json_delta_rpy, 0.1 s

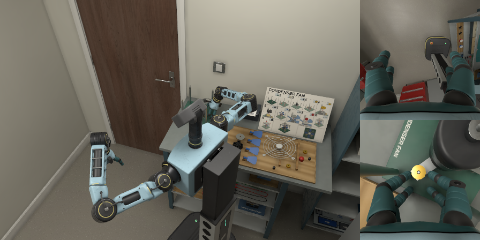R 367 -558 37, 28 30 -91, 72 -69 0, 29, tips 19 -23 131, 19 23 131, -19 22 131, -19 -22 131. L 340 322 313, 0 0 -100, 0 -100 0, 112, tips 19 66 131, 19 -66 131, -19 -66 131, -19 66 131. Base. Camera -515 737 1457, 49 -54 -69, -77 -64 -4

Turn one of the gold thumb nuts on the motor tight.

{"right": {"position": {"x": 1.4, "y": -5.7, "z": 0.2}, "grip": 0.25}, "left": {"position": {"x": -0.5, "y": -0.2, "z": 0.2}}}
